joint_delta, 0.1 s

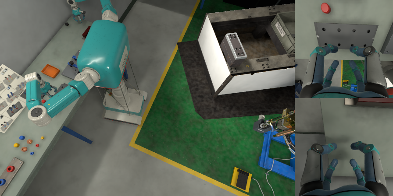R joints 55 79 -62 84 91 -79 -18, 468 -500 56, 0 0 -100, 82 57 0, 47, tips 0 -30 123, 30 0 123, 0 30 123, -30 0 123. L joints 74 86 -70 128 -83 82 3, 358 326 147, 0 -1 -100, 57 -82 1, 41, tips 0 27 123, 27 0 123, 0 -27 123, -27 0 123. Torso joints 459. Base. Camera -459 717 1298, 9 -39 -92, -98 -20 -1

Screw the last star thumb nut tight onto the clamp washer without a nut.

R500500500500500500500501t500499500i501500500m500500500r500500500 L485519495492492492565499t500500500i500500500m500501500r501500500
